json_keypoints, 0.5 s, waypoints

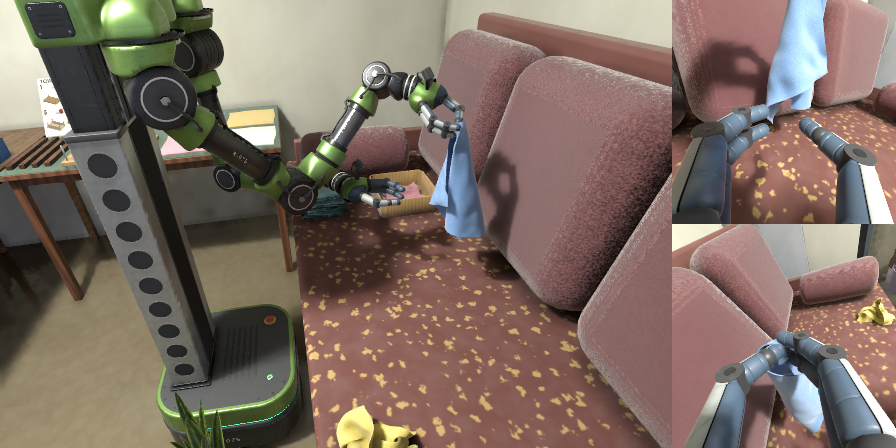R 687 -218 1128, 30 -86 -41, -95 -21 -25, 0, tips 0 -4 145, 12 1 146, -12 4 147. L 583 -132 919, 89 -46 -8, -46 -89 0, 32, tips 0 25 145, 12 -24 147, -12 -24 147. Base. Camera 322 -1043 1454, 9 83 -55, 99 -14 -5
{"right": {"points": [651.1, -114.8, 1177.0, 696.3, -216.4, 1130.9, 677.4, -220.5, 1125.8], "thumb": [0.0, -4.3, 144.6], "index": [11.5, 0.7, 145.7], "middle": [-11.5, 3.8, 146.8]}, "left": {"points": [476.9, -76.6, 928.1, 571.1, -154.8, 918.7, 595.2, -108.4, 918.8], "thumb": [0.0, 25.4, 145.5], "index": [11.5, -24.4, 146.7], "middle": [-11.5, -23.6, 146.7]}, "base": [0.0, 0.0, 0.000]}

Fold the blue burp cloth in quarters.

{"right": {"points": [650.0, -114.5, 1177.2, 695.1, -216.1, 1131.0, 676.2, -220.3, 1126.0], "thumb": [0.0, 20.5, 128.7], "index": [11.5, -17.1, 134.8], "middle": [-11.5, -19.1, 134.4]}, "left": {"points": [476.9, -76.4, 928.1, 571.0, -155.0, 918.6, 595.3, -107.9, 918.8], "thumb": [0.0, 26.0, 145.5], "index": [11.5, -24.9, 146.9], "middle": [-11.5, -23.5, 146.7]}, "base": [0.1, 0.1, 0.000]}
